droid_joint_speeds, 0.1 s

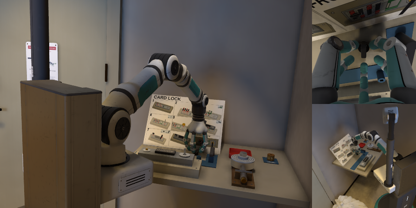R joints -13 56 65 0 59 141, 724 154 37, -1 0 -100, -61 -79 1, 45, tips 0 -31 147, 29 -10 147, 18 25 146, -18 25 147, -29 -9 146. Torso joints 709. Base. Camera -437 -701 528, 70 69 -19, 71 -70 5

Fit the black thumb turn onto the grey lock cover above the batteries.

[0.00, 0.05, -0.01, 0.00, -0.04, 0.00, 0.71, 0.000, 0.000, 0.000, -0.014, 0.003, 0.001, 0.000, 0.000, 0.000, 0.006, -0.010, 0.001, 0.000, 0.000, 0.000, 0.000, 0.000, 0.000, 0.00]
